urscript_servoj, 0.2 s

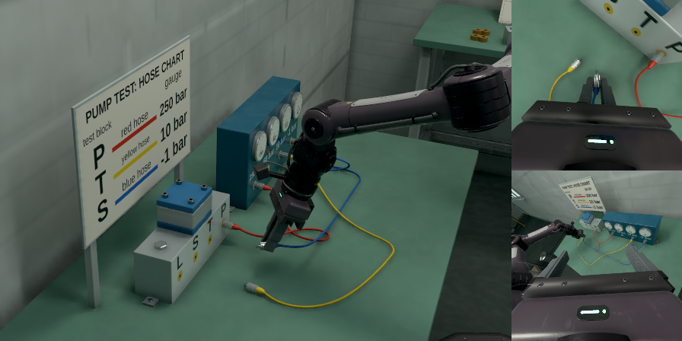R joints 84 62 -25 141 -73 19 -29, 360 -59 514, 44 75 -50, 66 -64 -38, 110. L joints 102 83 -125 93 -51 -16 -44, 470 542 78, 30 23 -93, 62 -78 0, 14. Torso joints 758. Base. Camera -76 1661 887, 41 -79 -46, -88 -48 4
servoj([1.4668, 1.0773, -0.4280, 2.4541, -1.2725, 0.3393, -0.5047]) # right
rq_move(0) # right
servoj([1.7721, 1.4463, -2.1773, 1.6259, -0.8956, -0.2818, -0.7622]) # left
rq_move(222) # left
set_torso([0.758])
set_base([0.000, 0.000, 0.0000])

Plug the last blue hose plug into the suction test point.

servoj([1.4670, 1.0768, -0.4290, 2.4534, -1.2729, 0.3387, -0.5052]) # right
servoj([1.7529, 1.4542, -2.1775, 1.4765, -0.7869, -0.1035, -1.1469]) # left
rq_move(254) # left
set_base([0.000, 0.000, 0.0003])
